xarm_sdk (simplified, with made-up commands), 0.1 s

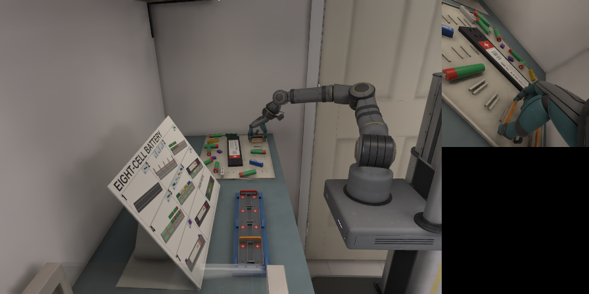R 418 -353 885, 0 0 -100, 100 1 0, 33, tips 13 8 105, 13 70 106, 5 36 60. Base. Camera 461 853 1389, 9 -91 -41, -100 -8 -6
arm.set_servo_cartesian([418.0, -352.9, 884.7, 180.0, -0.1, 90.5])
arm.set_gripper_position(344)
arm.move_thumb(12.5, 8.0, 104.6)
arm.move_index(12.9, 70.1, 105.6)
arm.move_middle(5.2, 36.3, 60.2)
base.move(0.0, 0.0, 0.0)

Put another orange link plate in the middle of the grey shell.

arm.set_servo_cartesian([417.4, -353.2, 906.4, 180.0, -0.1, 90.5])
arm.set_gripper_position(183)
arm.move_thumb(13.3, 20.7, 103.5)
arm.move_index(13.7, 57.5, 104.5)
arm.move_middle(5.2, 36.3, 57.2)
